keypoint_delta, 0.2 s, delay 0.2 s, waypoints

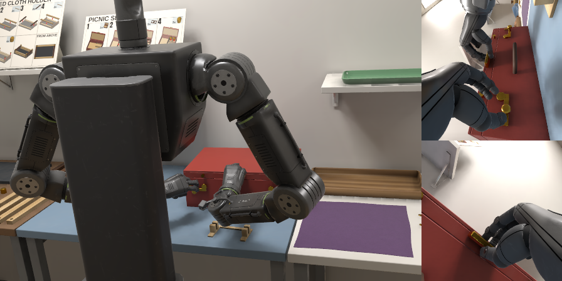R 33 543 1378, 27 36 89, 10 -93 35, 5, tips 12 28 104, 20 45 104, 4 45 105, -8 36 47, -18 35 43. L -116 587 1381, 37 47 80, -87 47 13, 29, tips 12 -18 104, 20 -60 106, 5 -60 105, -8 -34 56, -18 -33 50. Base. Camera 1468, -2 29 96, 100 8 0

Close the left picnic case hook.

R500501502500498501499507498t501521491i499497499m500491496r500500500l500500500 L502503505497502501504498500t500500500m500500500r500500499l500501500 B500500500
